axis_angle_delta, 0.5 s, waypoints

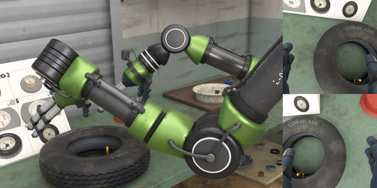R 672 227 173, 61 0 -79, 1 -100 0, 126, tips 0 -75 146, 12 74 147, -12 74 147. L 670 427 173, 61 0 -79, 1 -100 1, 126, tips 0 75 145, 12 -74 147, -12 -74 147. Base. Camera -150 869 505, 72 -63 -29, -66 -75 -4

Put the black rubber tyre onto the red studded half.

right position: 0.5 -1.0 -3.3; rotation: 0.38 -0.50 -0.77 0.7; gripper: 11.8; thumb: 0.0 1.0 0.0; index: 0.0 -0.5 0.0; middle: 0.0 -0.5 0.0
left position: 0.8 0.9 -3.1; rotation: 0.79 -0.08 -0.60 0.8; gripper: 12.2; thumb: 0.0 -0.5 0.0; index: 0.0 0.5 0.0; middle: 0.0 0.5 0.0
base: 0.0 0.0 0.0
